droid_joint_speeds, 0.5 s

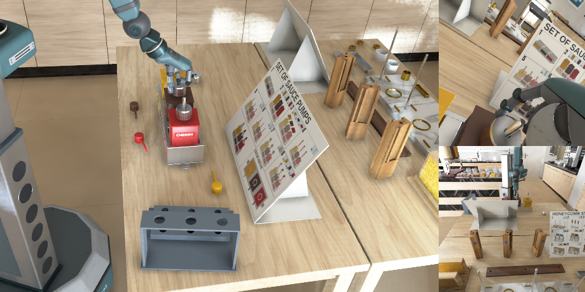R joints 72 38 119 -14 8, 243 -496 972, 8 2 -100, 21 -98 0, 16, tips -6 25 124, 35 68 125, 6 45 70. Torso joints 759. Base. Camera -874 -885 1723, 75 16 -64, 27 -96 7

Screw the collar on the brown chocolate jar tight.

[0.00, 0.00, 0.00, 0.00, 0.00, 0.99, 0.020, 0.004, -0.001, -0.015, -0.005, -0.003, 0.000, 0.000, 0.000, 0.000, 0.000, 0.000, 0.000]
